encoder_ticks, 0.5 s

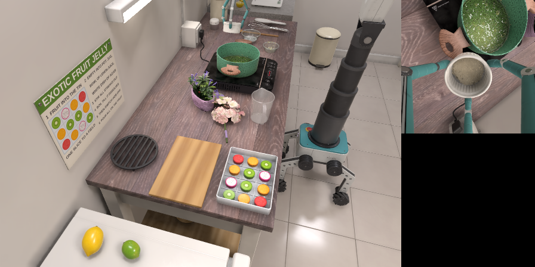R joints 75 20 -71 86 83 -86 33, 640 46 202, 1 32 -95, 87 46 16, 82, tips 0 -47 199, 41 24 200, -41 24 199. Torso joints 500. Base. Camera 412 1464 808, 20 -69 -69, -96 -27 0
2899,2280,1242,3029,2988,1075,2425,82,0,-47,199,41,24,200,-41,24,199,500,0,0,2048

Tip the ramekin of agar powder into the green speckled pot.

2859,2203,1249,3067,2956,1174,2517,68,0,-37,199,28,17,198,-29,16,198,499,0,0,2048
